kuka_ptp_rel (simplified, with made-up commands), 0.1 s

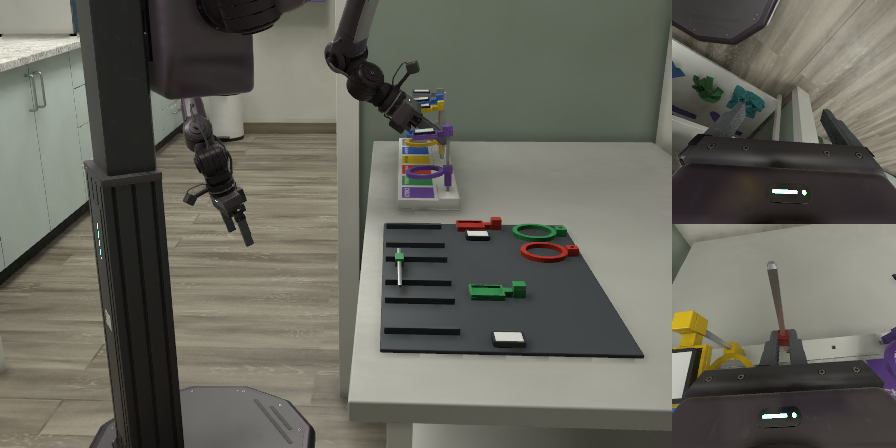R joints 106 -9 -137 92 -78 -25 49, 564 -103 918, 68 -44 -58, -55 -83 -2, 13. L joints 42 65 -127 111 12 -44 97, 221 270 637, 29 0 -96, 0 100 0, 110. Torso joints 735. Base. Camera -431 -1476 1305, 44 83 -33, 88 -47 -1

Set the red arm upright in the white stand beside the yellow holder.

R: PTP_REL {A1 -0.21, A2 -0.12, A3 -0.12, A4 -0.29, A5 0.04, A6 -0.05, A7 -0.10}
R: GRIP(0.3)
